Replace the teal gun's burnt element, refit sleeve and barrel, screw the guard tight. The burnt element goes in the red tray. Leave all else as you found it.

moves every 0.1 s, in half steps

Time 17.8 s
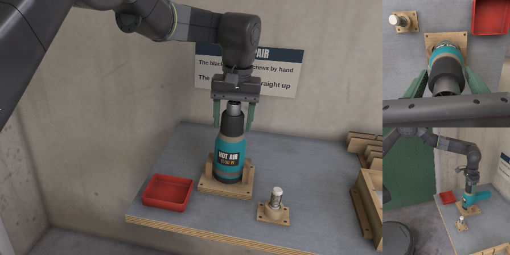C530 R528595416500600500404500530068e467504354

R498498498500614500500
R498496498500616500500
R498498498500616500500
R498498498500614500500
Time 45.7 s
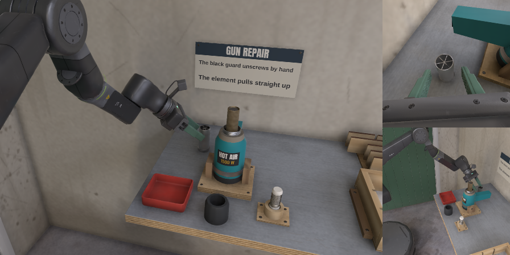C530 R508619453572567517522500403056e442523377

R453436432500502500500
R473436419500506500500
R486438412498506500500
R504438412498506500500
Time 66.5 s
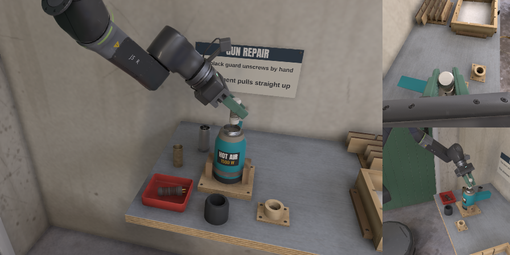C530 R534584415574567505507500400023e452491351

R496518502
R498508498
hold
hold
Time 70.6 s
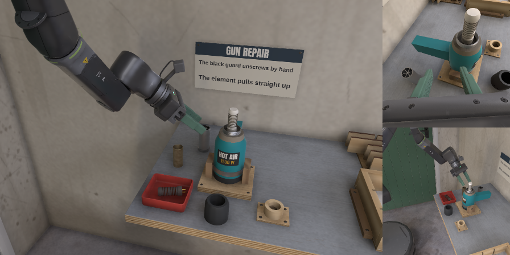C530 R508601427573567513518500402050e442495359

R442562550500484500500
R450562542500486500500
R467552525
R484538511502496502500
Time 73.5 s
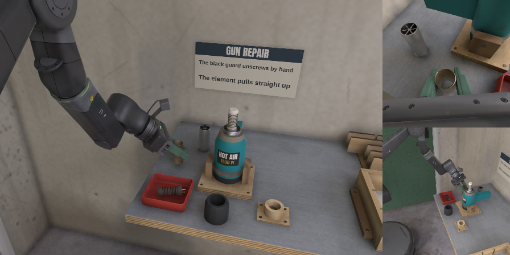C530 R499625435572567520527500404029e441513372

R512400492500502500500
R521390485
R531392481500504500500
R541396476
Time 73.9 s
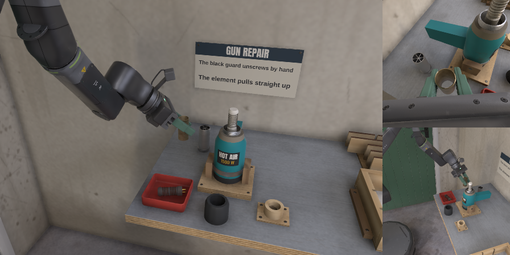C530 R503606433572567519526500403029e440498362

R549400472500506498500
R557406468500508498500
R563412465500508500500
R569416463500506500500
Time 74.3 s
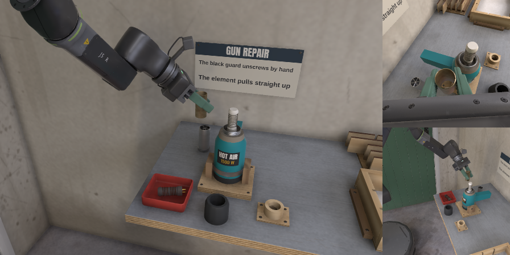C530 R514586427573567516521500402029e443488352

R570422459500506500500
R568440461500508498500
R561460465500508498500
R541494476
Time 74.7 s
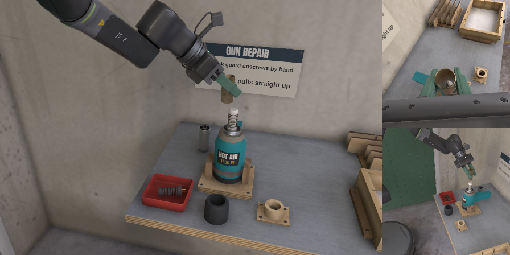C530 R531571419573567512516500401029e448484346

R517520487
R504522496
R500510496
hold
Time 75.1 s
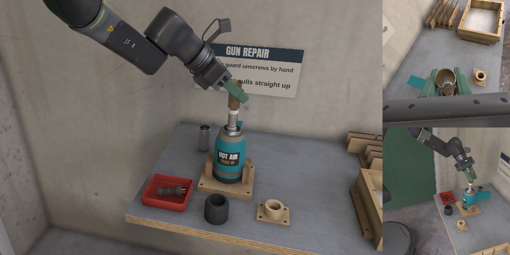C530 R534574417574567511515500401029e450485346

hold
R498498498
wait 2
R498500498
R498502498
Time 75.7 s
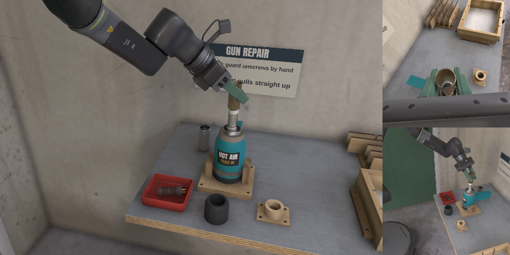C530 R534575417574567511515500401029e450485346

R498508498
R498512498
R500518498
R500524498
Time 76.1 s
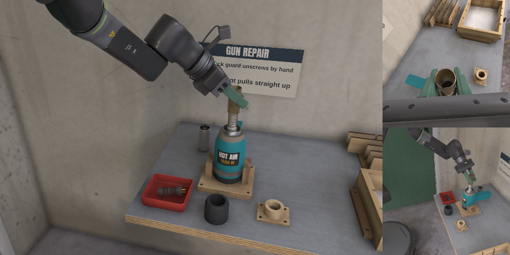C530 R534578417574567511515500401029e451487347

R498528498
R498530498
R498530498
R498530498
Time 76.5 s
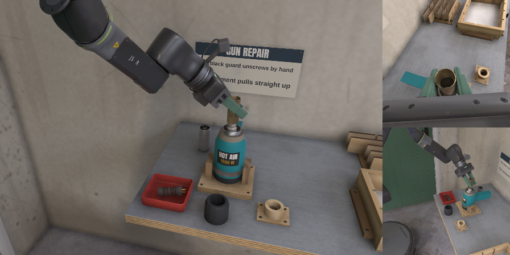C530 R534585417574567511515500401029e452490350

R498528498
R498526498
R498520498
R498514498
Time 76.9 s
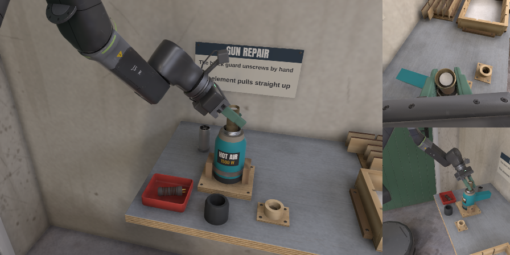C530 R534590417574567511515500401029e454492352

hold
hold
R498500498500500500527
hold
hold
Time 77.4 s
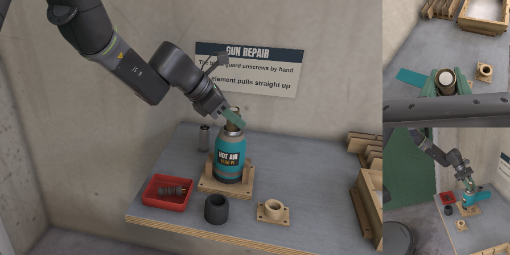C530 R534591417574567511515500401039e454493352

R498498498
hold
hold
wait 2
R480492495
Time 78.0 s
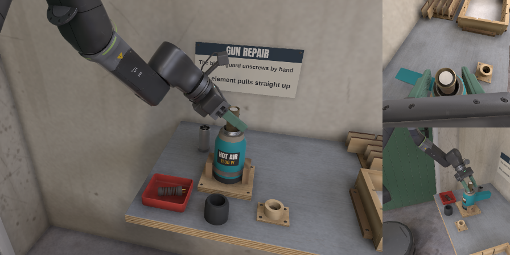C530 R534591417574567511515500401056e454493352

R456488492
R430488497
R418494507
R427514535500498502500
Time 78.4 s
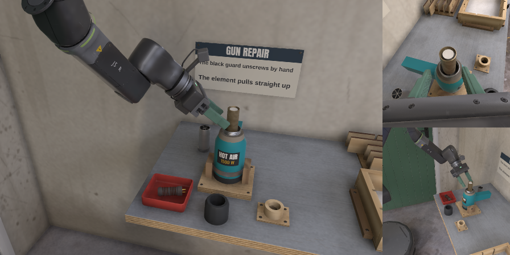C530 R520590418574566512515500401056e447489352

R447534562500496502500
R463546580500496500500
R475546585500496500500
R494546586500496500500
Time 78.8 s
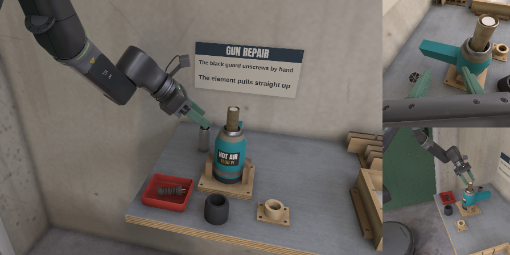C530 R512599434573567513518500402056e443499363

R509544584500494500500
R521542581500494500500
R527538573
R524528555502496498500
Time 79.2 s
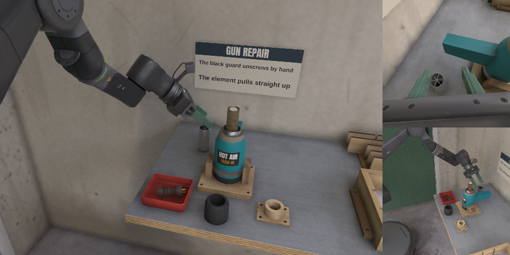C530 R516609451572567515521499402056e445517373

R519516535
R511504516
R504502506
hold
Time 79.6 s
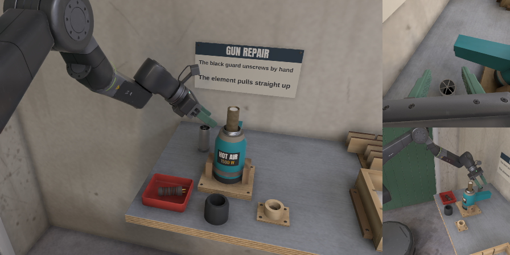C530 R519611457573567516522500402056e446524376

hold
hold
R498516498
R498538498
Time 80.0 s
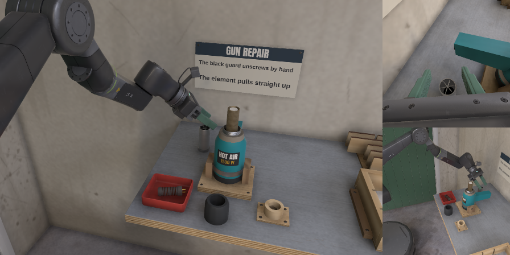C530 R519614457573567516522500402056e446525376

R498556498
R498560498
R498554498
R500542498
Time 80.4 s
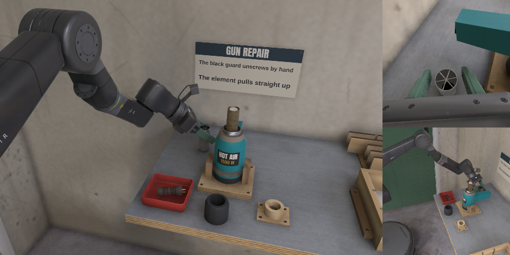C530 R519626457573567516522500402056e447533379

R500522496500498502500
hold
R498496498500500500500
R498498498500500500470
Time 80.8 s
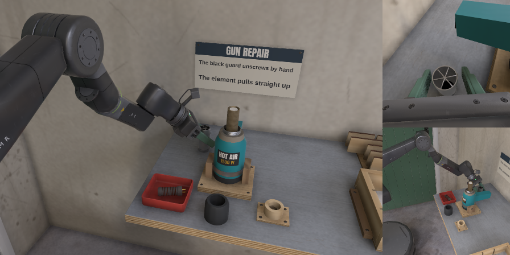C530 R519629457572567517523500403056e448535379

hold
hold
R498496498
hold
hold
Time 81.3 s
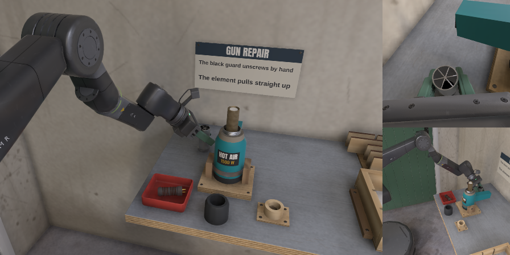C530 R519628457572567517523500403035e448535379

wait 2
R500476498
R500452496500502498500
R502426490
R501410484
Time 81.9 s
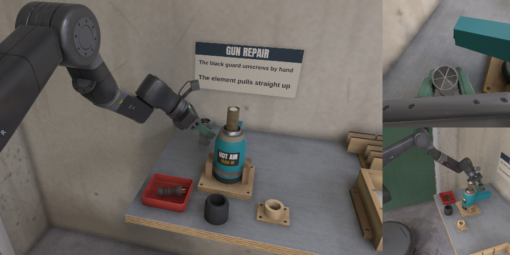C530 R519622456573567516522500402035e447529377

R505400478
R509400470500502500500
R514404461
R516406453500504500500
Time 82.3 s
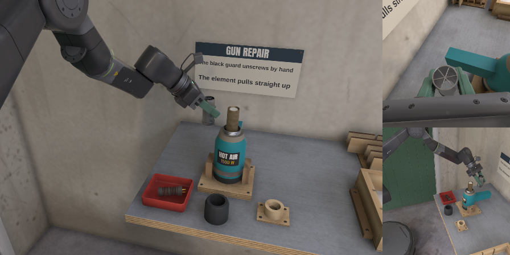C530 R521601451573567516522500402035e447512370

R518412445
R520416439500504500500
R523422433500504500500
R525426429500504500500
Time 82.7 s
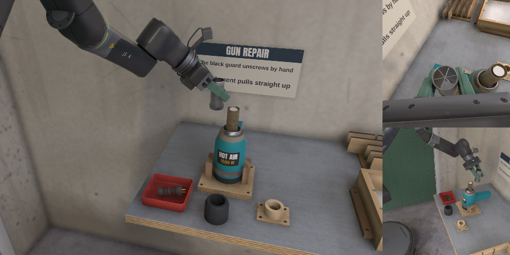C530 R526581438573567514519500402035e447497359

R525430425500504500500
R525434425500506500500
R523454431
R520478441500504500500
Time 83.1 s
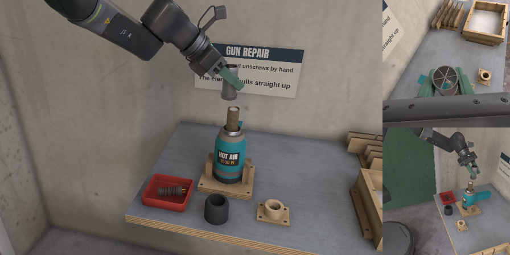C530 R532568422573567512516500401035e448485347

R512506461
R505522482
R500520494
R498508496
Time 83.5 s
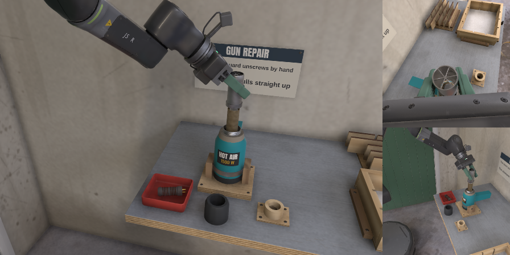C530 R534571417573567511515500401035e449484345

R498500496
hold
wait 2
R498500498
R498504498
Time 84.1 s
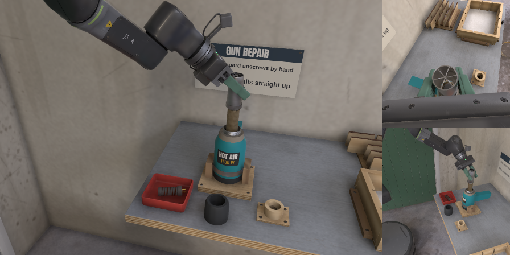C530 R534572417573567511515500401035e449484345

R498508498
R498512498
R500518498
R500524498
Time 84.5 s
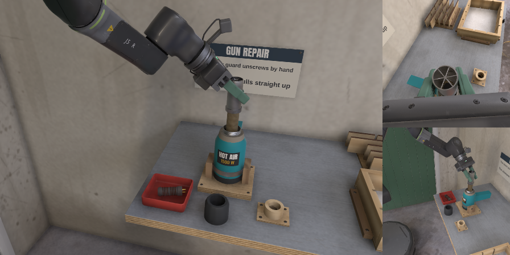C530 R534575417573567511515500401035e450486346

R498528498
R498530498
R498530498
R498530498
